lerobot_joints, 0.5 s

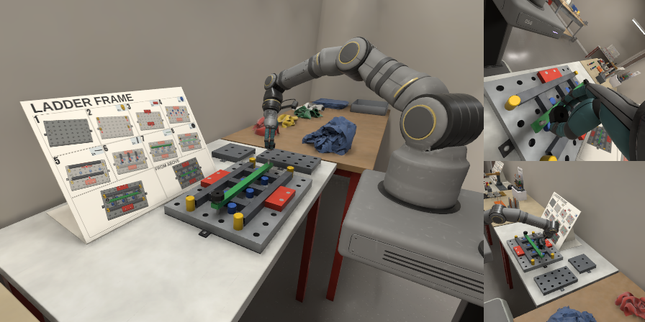R joints 43 59 25 57 6 91 -131, 481 -173 113, 0 0 -100, -26 97 0, 28, tips 13 18 104, 20 58 106, 6 59 105. Torso joints 590. Base. Camera 141 613 388, 46 -81 -37, -86 -51 3
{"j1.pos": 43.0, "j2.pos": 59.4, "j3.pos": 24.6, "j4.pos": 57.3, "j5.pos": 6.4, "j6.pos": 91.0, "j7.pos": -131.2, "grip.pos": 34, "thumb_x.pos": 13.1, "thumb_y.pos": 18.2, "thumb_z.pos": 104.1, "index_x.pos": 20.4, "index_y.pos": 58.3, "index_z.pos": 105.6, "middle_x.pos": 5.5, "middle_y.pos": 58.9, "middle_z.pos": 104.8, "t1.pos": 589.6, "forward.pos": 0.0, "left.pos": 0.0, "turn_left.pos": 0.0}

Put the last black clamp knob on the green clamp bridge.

{"j1.pos": 42.9, "j2.pos": 60.8, "j3.pos": 24.3, "j4.pos": 57.5, "j5.pos": 6.1, "j6.pos": 89.5, "j7.pos": -131.8, "grip.pos": 16, "thumb_x.pos": 15.3, "thumb_y.pos": 38.0, "thumb_z.pos": 98.5, "index_x.pos": 18.8, "index_y.pos": 46.9, "index_z.pos": 102.7, "middle_x.pos": 5.2, "middle_y.pos": 50.3, "middle_z.pos": 102.1, "t1.pos": 589.6, "forward.pos": 0.0, "left.pos": 0.0, "turn_left.pos": 0.0}
